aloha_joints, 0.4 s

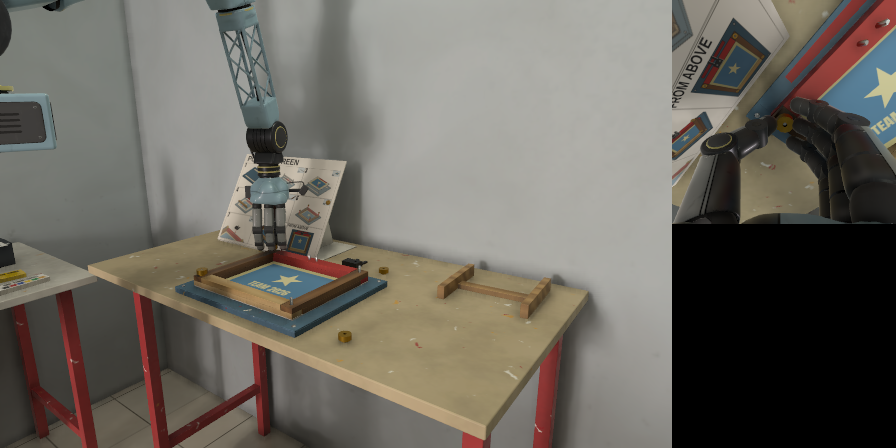R joints -19 60 5 102 165 -20 -25, 647 235 68, -1 -2 -100, -50 -87 3, 20, tips 0 -21 176, 30 16 177, 0 22 179, -30 14 177. Torso joints 778. Camera 169 -948 433, 48 84 -25, 86 -50 -2
[-0.325, 1.050, 0.081, 1.778, 2.885, -0.348, -0.440, 0.13, 0.000, -0.021, 0.176, 0.030, 0.016, 0.177, 0.000, 0.022, 0.179, -0.030, 0.014, 0.177, 0.778]

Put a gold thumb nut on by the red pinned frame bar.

[-0.305, 1.052, 0.094, 1.773, 2.900, -0.356, 0.221, 0.03, 0.000, -0.015, 0.174, 0.030, 0.017, 0.177, 0.000, 0.014, 0.176, -0.030, 0.014, 0.177, 0.778]
